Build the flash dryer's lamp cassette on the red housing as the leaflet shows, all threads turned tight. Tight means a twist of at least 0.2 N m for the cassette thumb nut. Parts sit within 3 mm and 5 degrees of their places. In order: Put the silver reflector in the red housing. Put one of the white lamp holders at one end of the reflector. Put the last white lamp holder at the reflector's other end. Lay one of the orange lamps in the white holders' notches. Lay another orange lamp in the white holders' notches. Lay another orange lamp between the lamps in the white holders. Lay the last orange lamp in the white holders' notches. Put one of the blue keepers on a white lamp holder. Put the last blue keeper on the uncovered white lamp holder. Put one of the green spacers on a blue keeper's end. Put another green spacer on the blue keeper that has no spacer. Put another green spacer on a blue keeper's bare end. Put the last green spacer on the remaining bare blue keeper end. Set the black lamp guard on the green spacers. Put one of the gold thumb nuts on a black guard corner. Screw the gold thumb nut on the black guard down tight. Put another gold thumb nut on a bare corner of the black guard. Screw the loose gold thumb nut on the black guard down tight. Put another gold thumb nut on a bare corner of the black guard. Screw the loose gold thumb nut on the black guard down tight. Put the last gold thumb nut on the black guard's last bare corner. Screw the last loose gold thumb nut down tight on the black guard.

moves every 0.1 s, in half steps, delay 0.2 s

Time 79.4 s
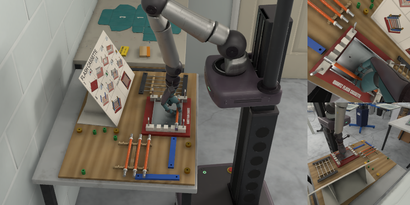C539 R528827625555584493417555510006t515535624i524556625m507557625r490543556l478541551e503684616

R502498501
hold
hold
hold
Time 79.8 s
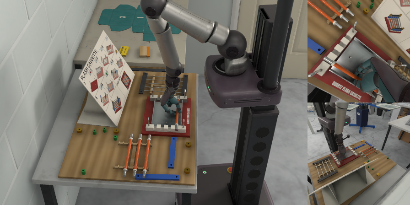C539 R528827625554584493417554510006t515534625i524555625m507555624r490543556l478541551e503685616

hold
hold
R502492499
R502484499
R502478499
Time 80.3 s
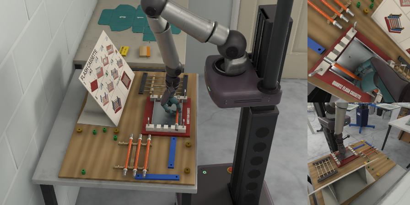C539 R528827625554584493417555510006t515535624i524556625m507556625r490543556l478541551e503685616

R502478499
hold
R502492501
hold
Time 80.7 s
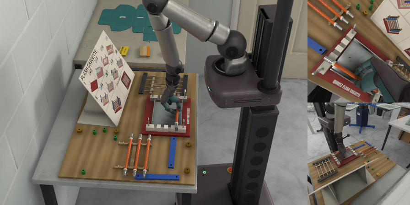C539 R528824625554584493417555510006t515535624i524556625m507556625r490543556l478541551e505681617

hold
hold
hold
R500502500498500501500
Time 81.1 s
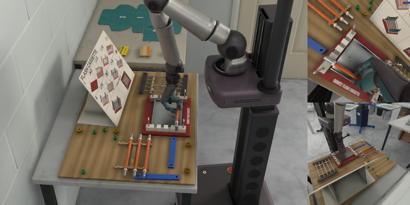C539 R528824625554584493417555510006t515535624i524556625m507556625r490543556l478541551e505680618

R500504500
R501508502498498501500
R502512501
R502514501
R500514500
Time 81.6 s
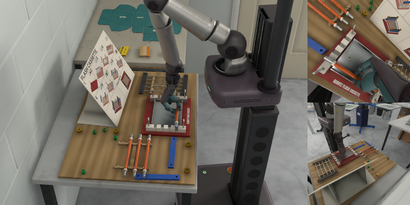C539 R528824625554584493417555509006t515535624i524556625m507556625r490543556l478541551e505681619

R500514500
R500514500
R502512499
R502510499
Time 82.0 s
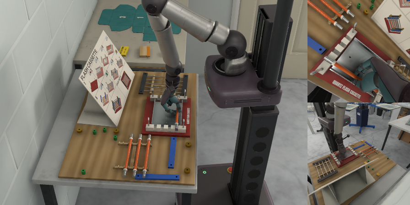C539 R528827625554584493417555508006t515535624i524556625m507556625r490543556l478541551e503684618

R502498501
hold
hold
hold
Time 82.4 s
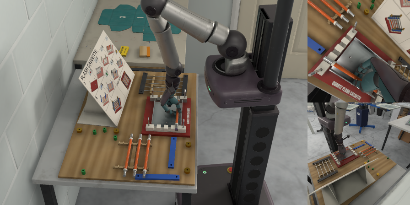C539 R527828625554584493416554508006t515534625i524555625m507555624r490543556l478541551e503685617

hold
hold
R502492499
R502484499
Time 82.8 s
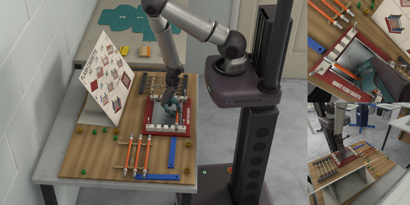C539 R528827625554584493417555508006t515535625i524556625m507556625r490543556l478541551e503684618

R502478499
R502478501
hold
R502492501
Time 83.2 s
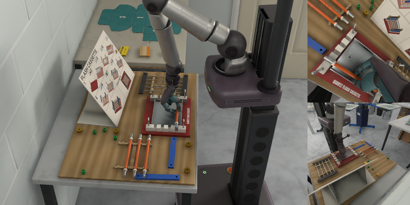C539 R528825625554584493417555509006t515535625i524556625m507556625r490543556l478541551e504682618

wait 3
R502500499
R500502500
R500506500
R500510500
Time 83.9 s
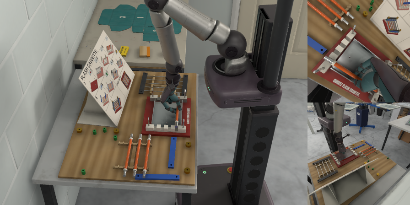C539 R528824625554584493417555508006t515535625i524556625m507556625r490543556l478541551e506680619

R502512499
R502514499
R502514499
R502514499
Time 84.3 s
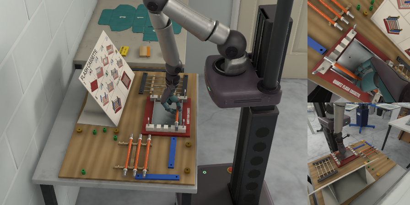C539 R528825625554584493417555508006t515535625i524556625m507556625r490543556l478541551e505682619

R500512500
R501510502
R502498499
R502498501
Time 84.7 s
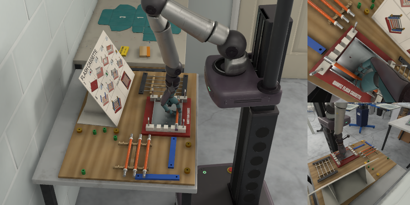C539 R528827625554584493417555508006t515535625i524556625m507556625r490543556l478541551e503684618

hold
hold
hold
hold
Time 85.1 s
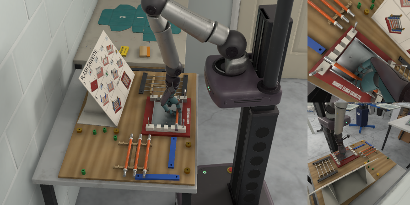C539 R528827625554584493417555508006t515535625i524556625m507556625r490543556l478541551e503684618

R502492499
R502484499
R502478499
R501478502
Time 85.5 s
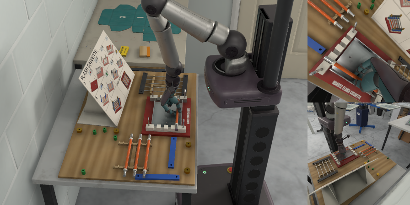C539 R528827625554584493417555508006t515535625i524556625m507556625r490543556l478541551e503684618

R502484501
hold
hold
hold
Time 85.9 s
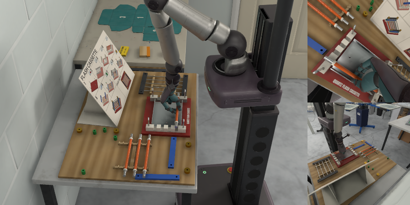C539 R528824625554584493417555509006t515535624i524556625m507556625r490543556l478541551e506680619

hold
R502502499
R500506500
R500510500
R502512501
R502514501
